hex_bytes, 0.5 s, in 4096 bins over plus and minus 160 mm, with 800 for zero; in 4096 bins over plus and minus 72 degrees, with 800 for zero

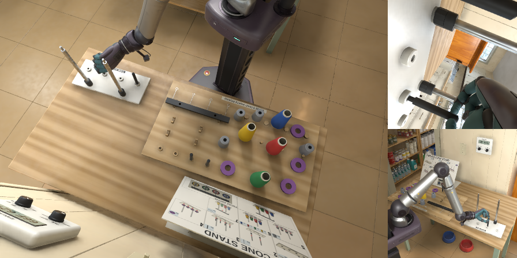R -387 770 562, -93 32 17, -19 -2 -98, 1, tips 18 34 106, 19 57 108, 6 45 66, -10 42 59, -22 41 53. Base. Camera 871, 2 94 34, 100 -2 0

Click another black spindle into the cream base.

8837FC82A800800800FFF800800800800800800800800800800800800800800800800800800
